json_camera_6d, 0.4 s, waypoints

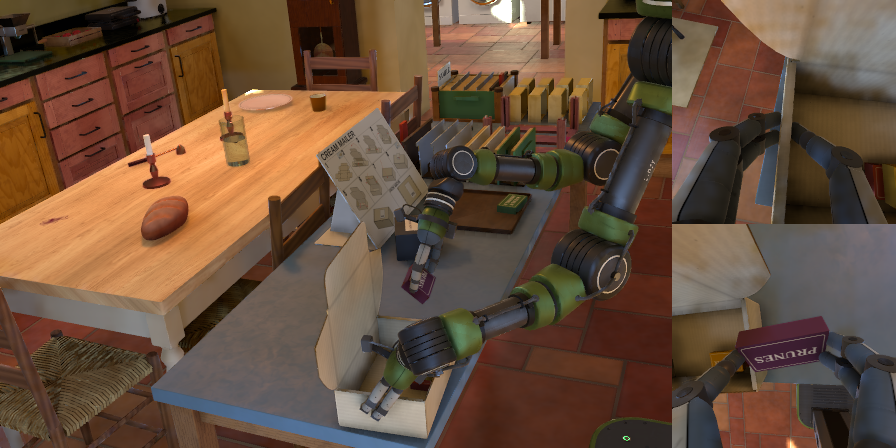R 176 105 1586, -16 88 44, 35 -37 86, 84, tips 0 -52 145, 12 52 147, -12 47 147. L 67 322 1362, -43 73 53, 33 -42 85, 4, tips 0 12 145, 12 -10 146, -12 -10 147. Base. Camera 915, -11 -91 -41
{"right": {"position": [0.176, 0.105, 1.586], "rotation": [-0.922, -0.295, 0.252, 0.353, -0.368, 0.860], "gripper": 0.084, "thumb": [0.000, -0.052, 0.145], "index": [0.012, 0.052, 0.147], "middle": [-0.012, 0.047, 0.147]}, "left": {"position": [0.067, 0.322, 1.362], "rotation": [-0.840, -0.540, 0.054, 0.326, -0.422, 0.846], "gripper": 0.004, "thumb": [0.000, 0.012, 0.145], "index": [0.012, -0.010, 0.146], "middle": [-0.012, -0.010, 0.147]}, "base": [0.000, 0.000, 0.000]}

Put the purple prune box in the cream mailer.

{"right": {"position": [0.176, 0.104, 1.586], "rotation": [-0.921, -0.296, 0.252, 0.353, -0.368, 0.860], "gripper": 0.069, "thumb": [0.000, -0.042, 0.145], "index": [0.012, 0.042, 0.147], "middle": [-0.012, 0.040, 0.146]}, "left": {"position": [0.077, 0.306, 1.393], "rotation": [-0.836, -0.545, 0.067, 0.342, -0.421, 0.840], "gripper": 0.000, "thumb": [0.000, -0.009, 0.134], "index": [0.012, 0.005, 0.139], "middle": [-0.012, 0.008, 0.138]}, "base": [0.000, 0.000, 0.000]}
